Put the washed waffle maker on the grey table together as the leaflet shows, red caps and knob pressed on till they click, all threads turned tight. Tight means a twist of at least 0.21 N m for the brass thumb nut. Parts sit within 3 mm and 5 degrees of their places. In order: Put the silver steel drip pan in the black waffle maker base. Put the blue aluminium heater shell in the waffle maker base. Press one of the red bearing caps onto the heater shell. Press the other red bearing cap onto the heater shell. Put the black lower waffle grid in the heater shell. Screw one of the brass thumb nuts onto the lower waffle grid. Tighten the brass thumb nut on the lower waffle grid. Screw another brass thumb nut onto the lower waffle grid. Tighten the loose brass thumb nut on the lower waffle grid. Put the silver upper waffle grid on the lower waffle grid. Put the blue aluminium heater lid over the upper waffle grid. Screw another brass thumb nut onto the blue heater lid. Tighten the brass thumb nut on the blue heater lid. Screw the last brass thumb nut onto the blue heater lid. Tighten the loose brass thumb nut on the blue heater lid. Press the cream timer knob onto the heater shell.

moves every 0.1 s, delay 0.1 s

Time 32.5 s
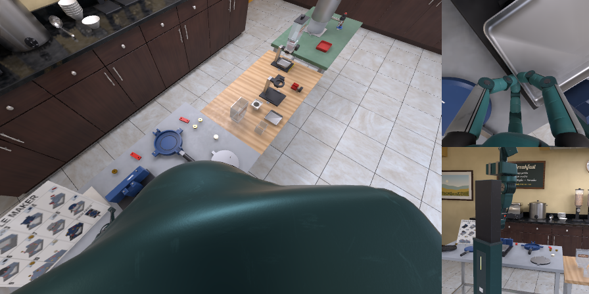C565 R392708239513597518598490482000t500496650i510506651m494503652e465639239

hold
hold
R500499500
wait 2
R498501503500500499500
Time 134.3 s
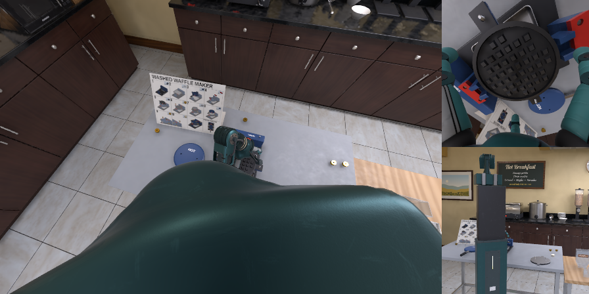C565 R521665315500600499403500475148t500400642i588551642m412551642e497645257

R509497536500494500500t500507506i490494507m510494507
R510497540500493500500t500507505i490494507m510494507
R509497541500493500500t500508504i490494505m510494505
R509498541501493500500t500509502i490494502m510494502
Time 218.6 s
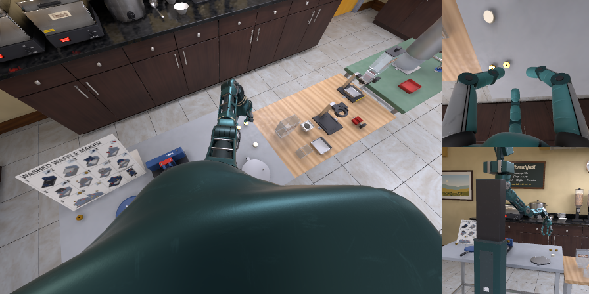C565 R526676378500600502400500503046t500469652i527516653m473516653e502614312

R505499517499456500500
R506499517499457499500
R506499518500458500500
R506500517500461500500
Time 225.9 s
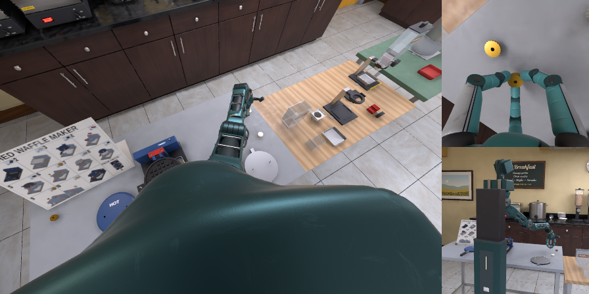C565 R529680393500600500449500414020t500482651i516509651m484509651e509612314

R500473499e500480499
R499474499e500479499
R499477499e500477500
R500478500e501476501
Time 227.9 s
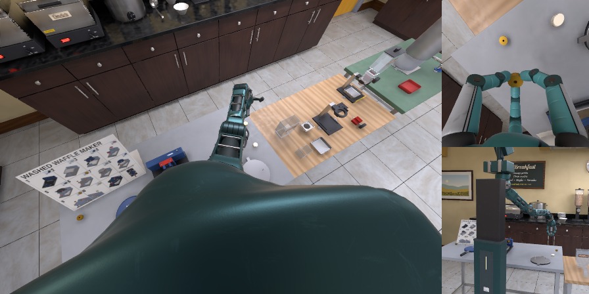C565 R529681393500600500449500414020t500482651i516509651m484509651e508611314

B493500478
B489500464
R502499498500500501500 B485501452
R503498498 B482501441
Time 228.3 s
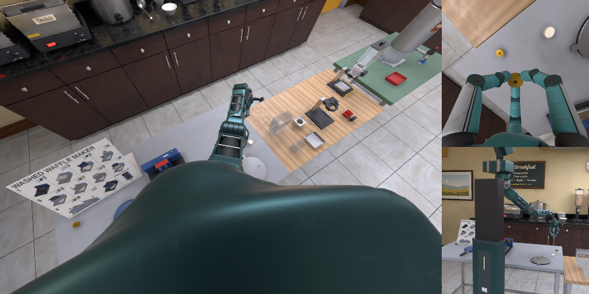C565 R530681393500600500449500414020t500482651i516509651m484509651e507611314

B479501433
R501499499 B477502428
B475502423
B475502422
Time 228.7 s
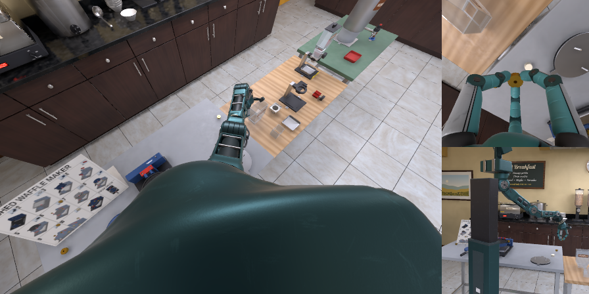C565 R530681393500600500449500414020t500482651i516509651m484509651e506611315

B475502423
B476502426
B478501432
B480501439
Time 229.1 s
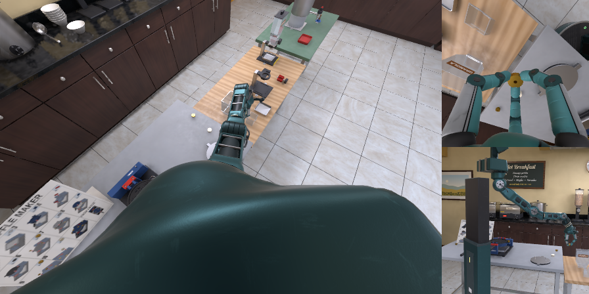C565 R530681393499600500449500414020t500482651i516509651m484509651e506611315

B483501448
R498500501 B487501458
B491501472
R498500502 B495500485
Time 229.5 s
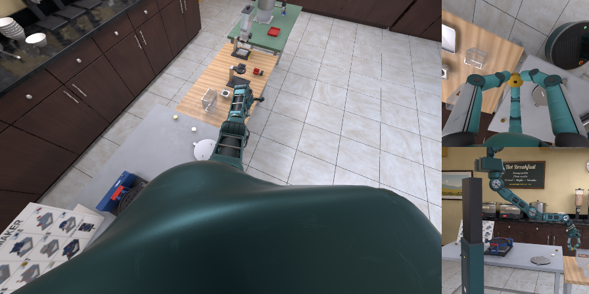C565 R530680393499600500449500414020t500482651i516509651m484509651e507611315

R497500502i467481475 B495500498
B486500510
B472500521
B458499531
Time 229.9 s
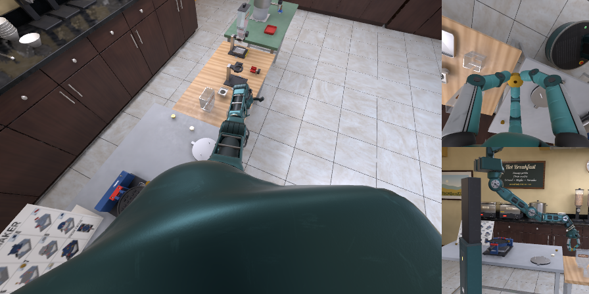C565 R530681392500600499449499414020t500482651i516509651m484509651e509610313

R501495493 B447498538
B441498541
B440498540
B444498538
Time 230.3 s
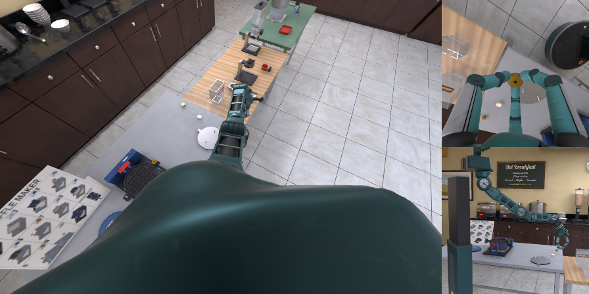C565 R529680393500600500449500414020t500482651i516509651m484509651e509611318

B453499533
B465499524
B480500514
R500502503 B493500507
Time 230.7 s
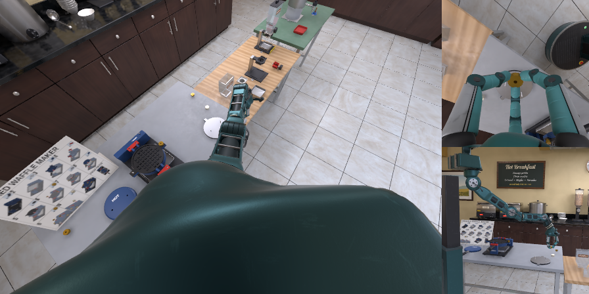C565 R529680393500600500449500414020t500482651i516509651m484509651e508611316

B501500510
B503500522
R498501502 B504500537
B505500549
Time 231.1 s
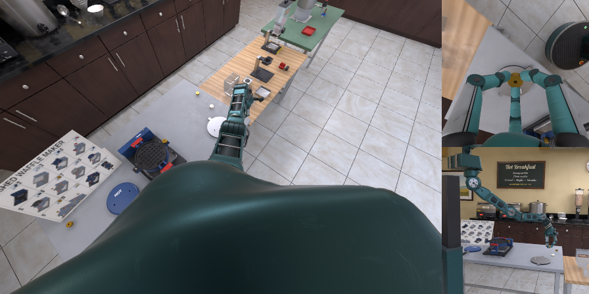C565 R529681393500600500449500414020t500482651i516509651m484509651e510610313

B506500559
R498499499 B506500567
B506500574
R499500501 B507500577
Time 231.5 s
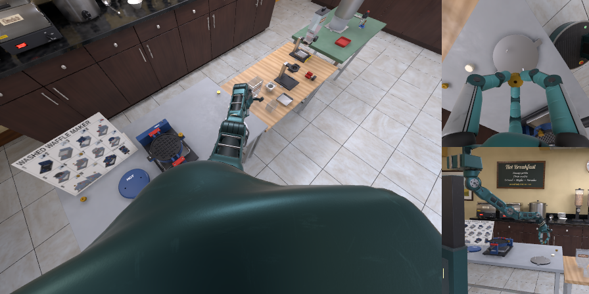C565 R529680393500600500449500414020t500482651i516509651m484509651e511610314

R499500500500499500500 B507500578
B507500576
R500499499 B507500571
Ri468481476m534479473 B506500565
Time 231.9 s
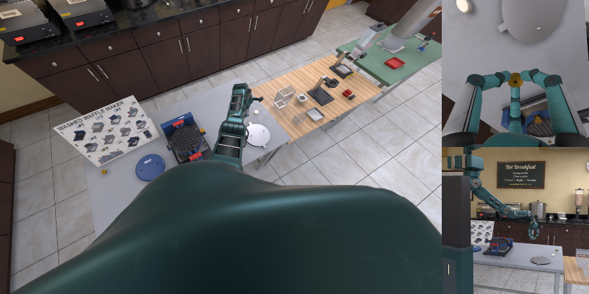C565 R529681393500600500450500413020t500482651i516509651m484509651e511611313

B505500556
B504500546
B503500533
R502500499 B502500520
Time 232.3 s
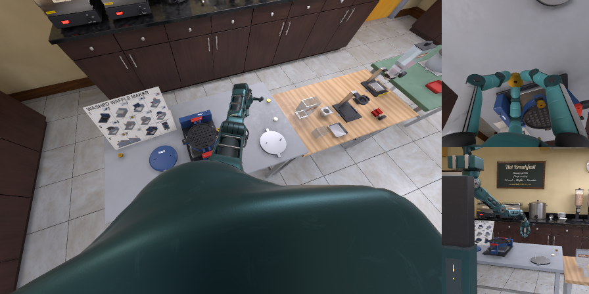C565 R529681393500600500450500413020t500482651i516509651m484509651e510611313

hold
R502499499500501500500
hold
hold
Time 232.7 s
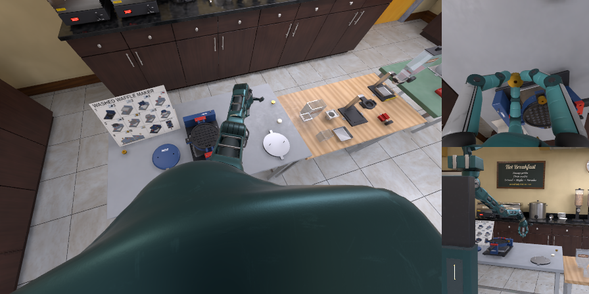C565 R529680393500600500449500414020t500482651i516509651m484509651e509611314

hold
hold
R490500496500497500500t500528483m534479473
R479500490500495500500m534479473
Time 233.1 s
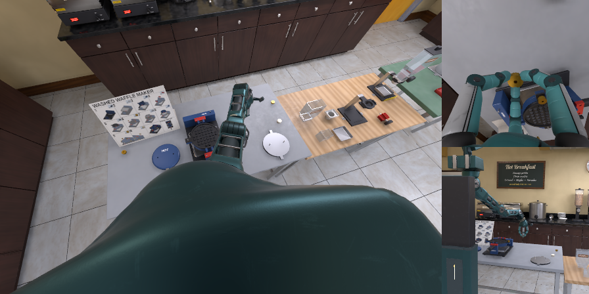C565 R529680393500600500450500414020t500482651i516509651m484509651e509611314

R466501483500491500500m534479473
R457500480500489500500t500529481i466480473m535478470
R451501478500488500500t500531480i464479471m537477468
R450501477500487500500m537477468
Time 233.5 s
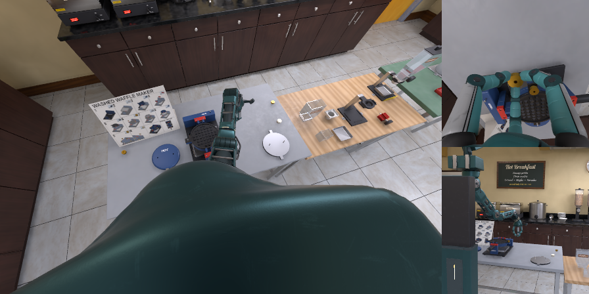C565 R514680386500600500462500408020t500482651i516509651m484509651e502622305

R450501477499487500500t500530480m537477467
R451501478499487500500m537477467
R450501478499487501500
R450501477500487501500
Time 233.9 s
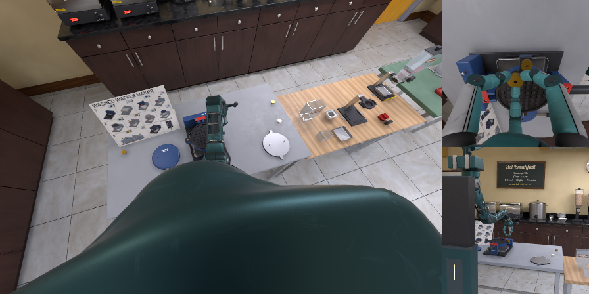C565 R493681376501600500480500402020t500482651i516509651m484509651e494631294

R450501477500487500500
R450501477499487500500
R450501478499487501500
R451501478500487501500
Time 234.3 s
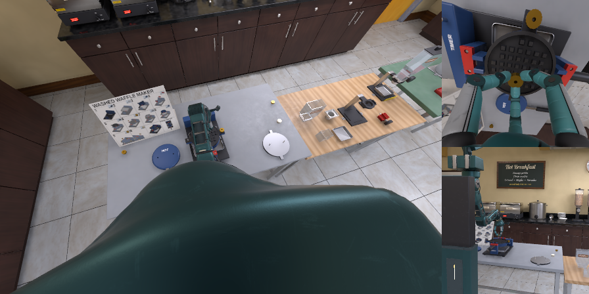C565 R472681366501600500499500400020t500482651i516509651m484509651e487635286

R452502478500487500500
R455501480500488500500
R465501484499491501500
R476501489499494501500
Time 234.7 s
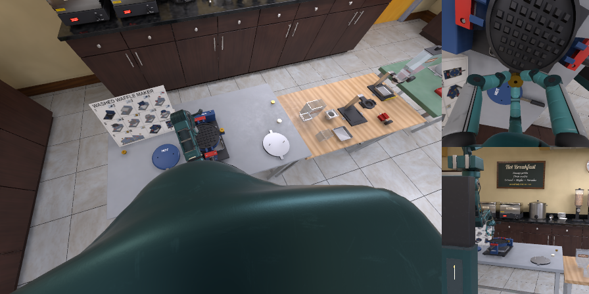C565 R452682357501600501517501402020t500482651i516509651m484509651e482637280

R488501495
hold
hold
hold
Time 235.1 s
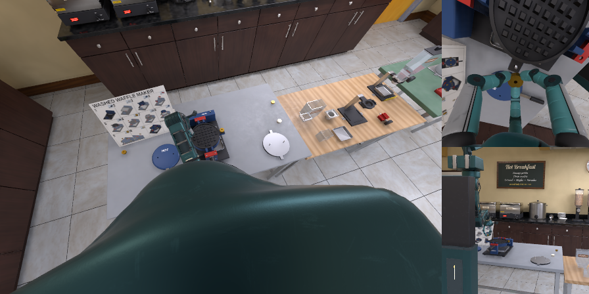C565 R448682354500600500521500402020t500482651i516509651m484509651e480637279

hold
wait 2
R501509500
R502519500501500500500
R502520500
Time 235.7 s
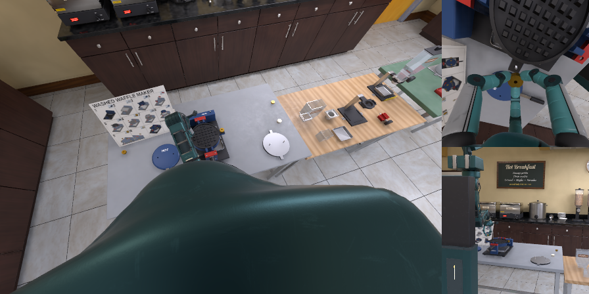C565 R448683355500600500521500402020t500482651i516509651m484509651e480637279

R501514500
R500511500
R500509500
hold
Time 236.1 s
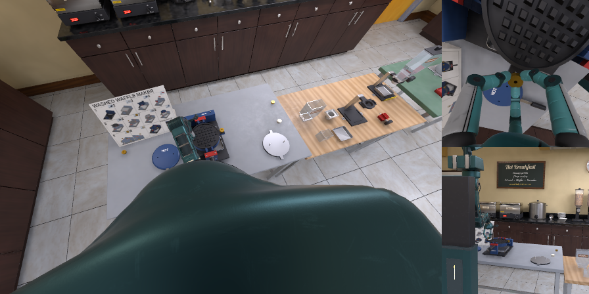C565 R448690355500600501521501402020t500482651i516509651m484509651e481638278

R500501500
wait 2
R500501500
R500502500
R500503500
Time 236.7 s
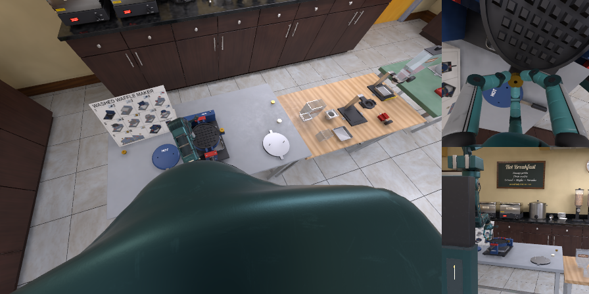C565 R448692355500600501521501402020t500482651i516509651m484509651e481638278

R500503500500501500500
R500502500500508500500
R501500500500517500500
R501501500500533500500
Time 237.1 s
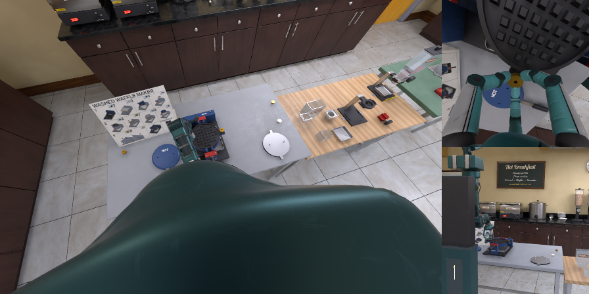C565 R448693355500600501516501401020t500482651i516509651m484509651e480638278

R501501500499547500500
R501501500500554500500
R500501499500556499500
R500500499500556500500
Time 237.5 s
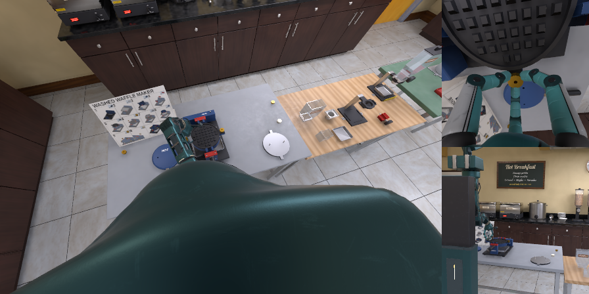C565 R448693355499600500457500410020t500482651i516509651m484509651e475635282

R501500500499556501500
R501500500499556501500
R501500499499556502500
R501500499500556503500
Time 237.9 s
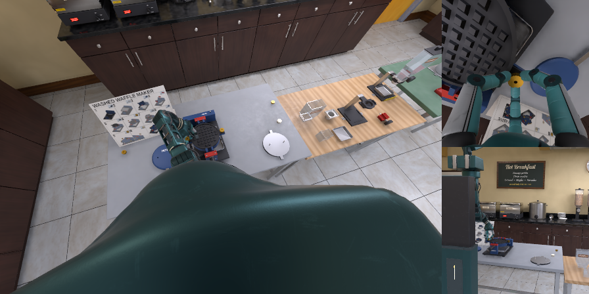C565 R448693354498600500405499470020t500482650i516509651m484509651e467625293

R500500499500556503500
R500500499500556503500
R500500499500556503500
R500500499501556502500
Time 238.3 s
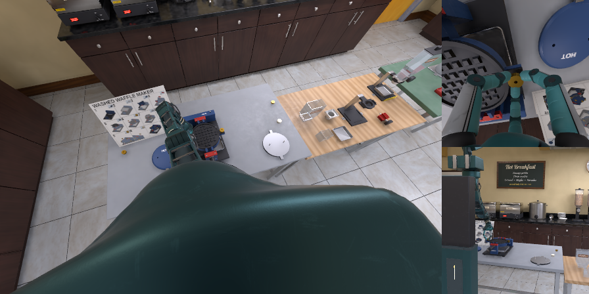C565 R448693354496600504413494549020t500483650i516509651m484509651e465613305

R500500499501556501500
R499500500500556500500
R499500500499556501500t500529482
R499500500498556501500
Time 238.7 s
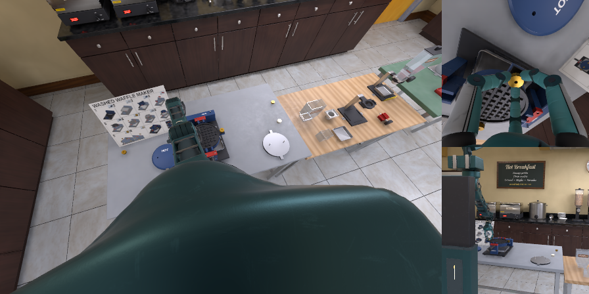C565 R448693354499600507476493597020t500483650i516509651m484509651e469609311

R500500501498555502500
R500500501498556502500
R500500501498556502500
R500500501499556503500
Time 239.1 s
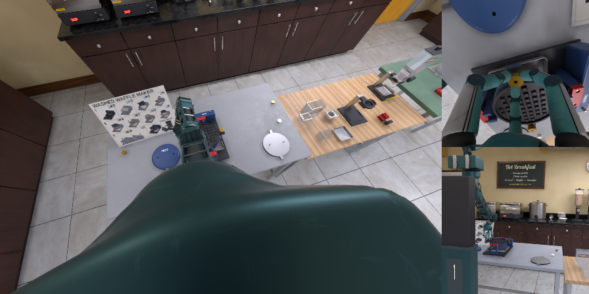C565 R448693354502600503555496584020t500483650i516509651m484509651e476617306

R500500501500556502500
R501500500500556501500
R501500500501556501500
R500500500501555501500
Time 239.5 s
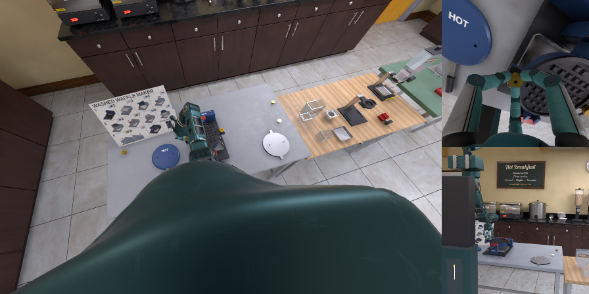C565 R448693354501600500599499517020t500482651i516509651m484509651e482629294

R501500500501556500500
R501500500501556500500
R501500500501552500500
R500500500501533500500
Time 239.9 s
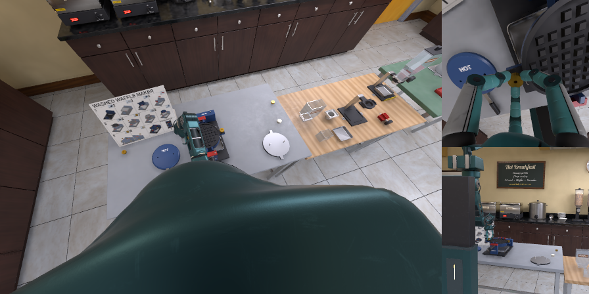C565 R448693354500600499580500440020t500482651i516509651m484509651e484637282

R500500500501513499500
hold
hold
Rt500523487i471484480m531482477
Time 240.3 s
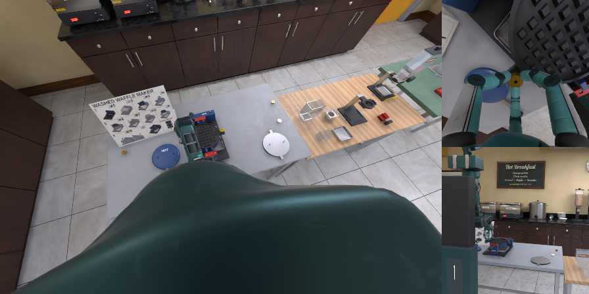C565 R448693354500600500559500419020t500482651i516509651m484509651e483638279

Rt500508496i489494495m512493494
Rt500499500i500500501m500500501
R500500500500496499500t500499500i501501500m499501500
R500499500498477497500t500499500i501501500m499501500
R500499500496456495500t500499499i502501499m499501499
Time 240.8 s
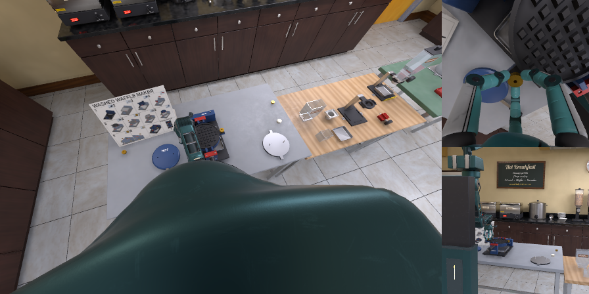C565 R448693355501600500561500421024t500480651i517510652m482510652e483638279

R499498501495446494500t500498499i502501499m498501499
R499498501496444495500i502501499
R499498500496443495500i501501500
R500499500497442496500t500499501i502501501m498501501
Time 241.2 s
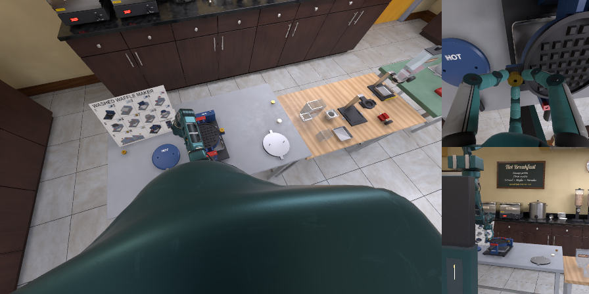C565 R448692354510599498597490479028t500477651i519511651m481511651e481632289

R499499500497442496500t500498501i502501501m498501501
R499499499497443496500t500498501i502501501m497501501
R499499500497443495500t500498501
R500500500497443495500
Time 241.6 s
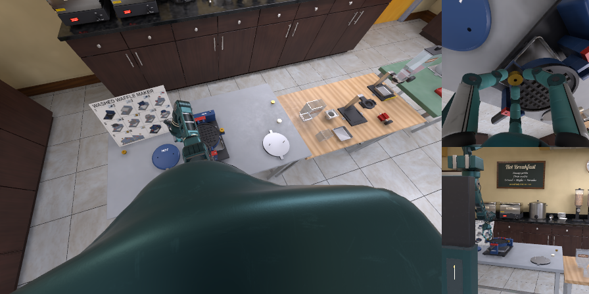C565 R448692354515599506579484560033t500475652i521512652m479512652e476623300

R500500499496443495500i501501500
R500500499496443496500
R499499499495443497500
R500499500494443497500
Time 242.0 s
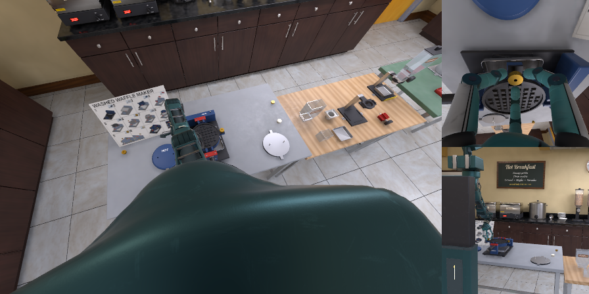C565 R448692354514598514507485599035t500474652i522513652m478513652e468614306

R500499500493444497500
R500500500492444496500
R500500500491444495500
R499500500490444494500
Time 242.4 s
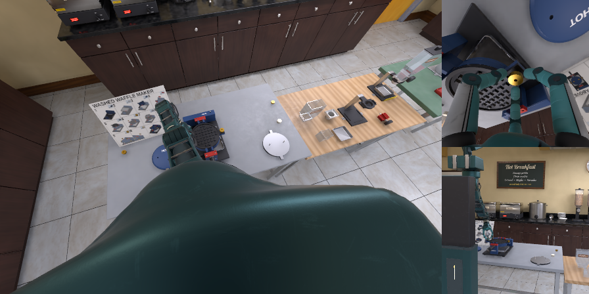C565 R448692354507599512432496573035t500474652i523513652m478513652e463611306

R499500500491444493500
R499500500492444493500
R499500500493444493500
R500500500494443494500
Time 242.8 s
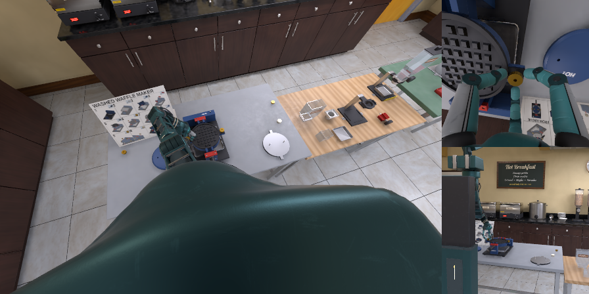C565 R448692354509599504400509499035t500474652i523513652m478513652e461617299

R500501499494443495500
R501501499494443496500
R500501499493444497500
R501501499493444498500
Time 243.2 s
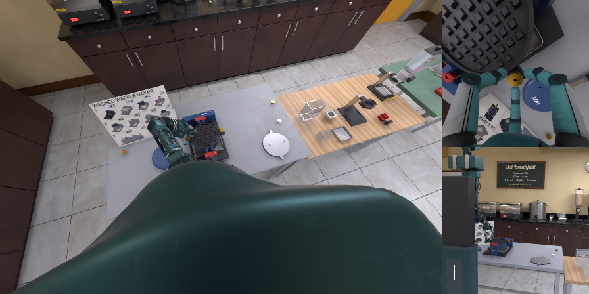C565 R448692354513599504435512425035t500474652i523513652m478513652e467630286

R500502500493445498500
R501502500494448498500
R500501501496465499500
hold
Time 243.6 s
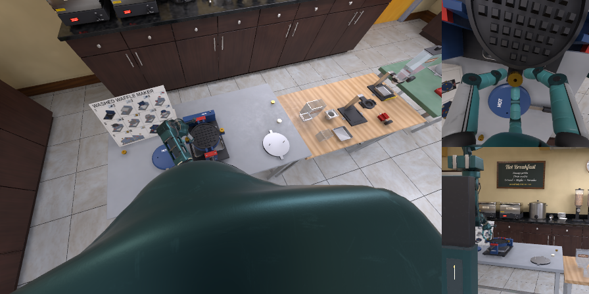C565 R448692354514599505509503400035t500474652i523513652m478513652e476637278

hold
R500501500500500501500
hold
hold
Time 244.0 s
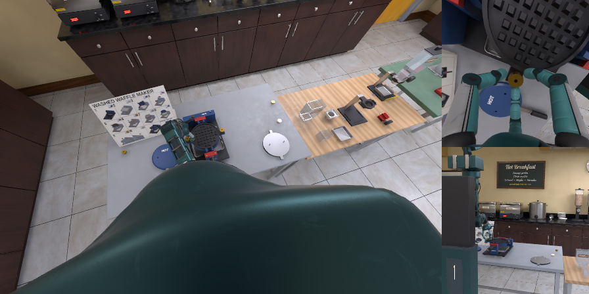C565 R448693354513599505521502402035t500474652i523513652m478513652e478637277

Rt500502500i499499500m501499500
Rt500505500i496498500m504498500
R500500499
Rt500505500i496498500m504498500
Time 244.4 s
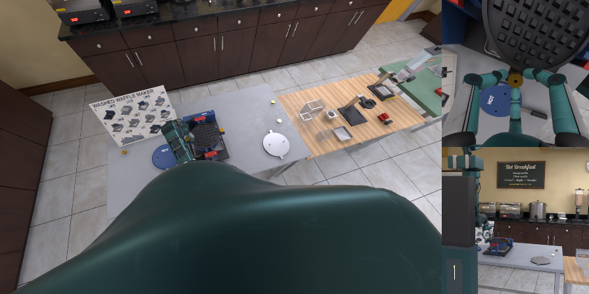C565 R448693354513599505521502402031t500477652i521512652m479512652e478637277

Rt500504500i496498500m504498500
R500500500500504500500t500501500i499499500m501499500
R500500500502522501500t500505497i494496497m507496497
R500500499505542502500t500511495i487493493m513492493
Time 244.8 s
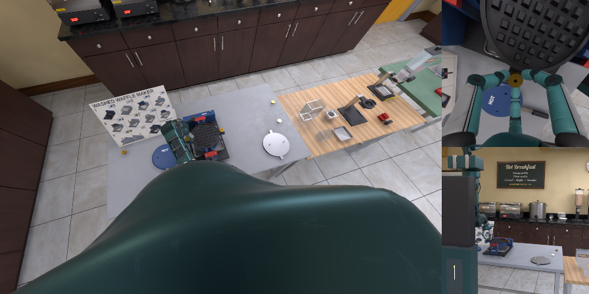C565 R448693354513599505515503401025t500479653i518511652m482511653e477637277

R500500500507553502500t500516492i483490490m518490489
R500500500508556502500m517490490
R500499500508557502500i485491492
R500499500507557502500m516491491
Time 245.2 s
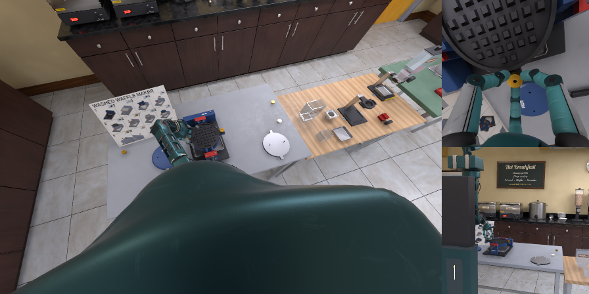C565 R448693354513599505443511419021t500480652i516509651m484509651e471633282

R500499500507556503500
R500499500507556505500
R501499500507557506500
R501499500508557507500
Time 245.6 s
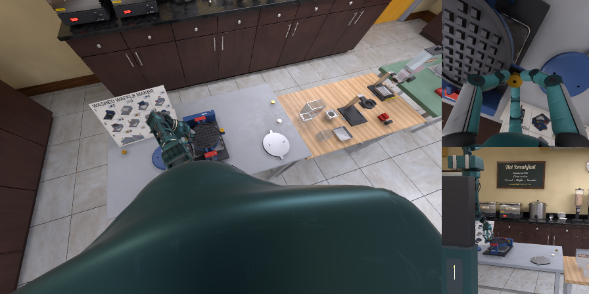C565 R448693354510599505401511488021t500480652i516509650m484510651e461621295

R501499500509556507500
R501499500509556507500
R500499499509556505500
R500500500509557504500i486491493m516489490
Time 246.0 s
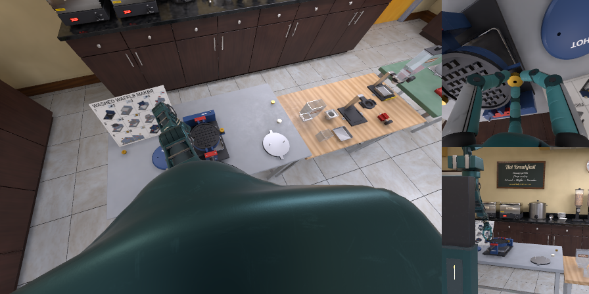C565 R448693354506599511424498565021t500481652i516509651m483510652e461610306

R500500500508557503500i486491493m517489490
R500500500507557503500t500513494i486491493m517489490
R500500501506557503500t500513494i486491492m517489490
R500500501505557503500i485491492m517489490
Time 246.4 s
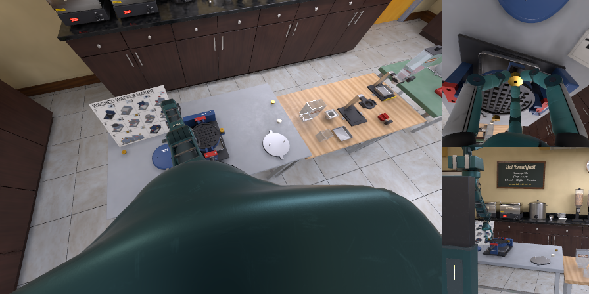C565 R448693354513598514497486599022t500481651i517510651m483510652e466611307

R500501501504557504500i485491492m517489490
R500501501504557506500i485491492m517489490
R501500501506557506500i485491492m517489490
R501500501507557505500m517489489
